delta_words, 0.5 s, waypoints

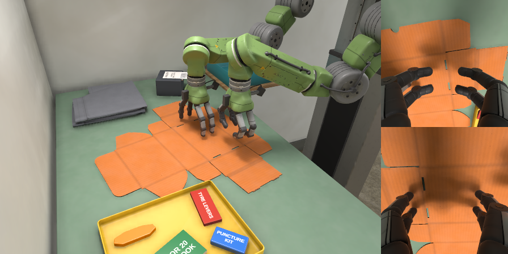R 18 514 830, 0 100 1, 55 1 -83, 121, tips 18 -69 147, 18 68 147, -18 68 147, -18 -68 147. L 138 476 712, 1 100 0, 40 0 -91, 43, tips 18 31 133, 18 -28 129, -18 -28 129, -18 28 129. Base. Camera 540, 0 54 84, 100 0 0

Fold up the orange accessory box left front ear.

R down 20 tipaway 0 open 1t500500500i500500500m500500500r500500500 L right 65 near 10 tipaway 3 ccw 9 tipleft 2 open 3t500500498i500498501m500498501r500502501 B500500500
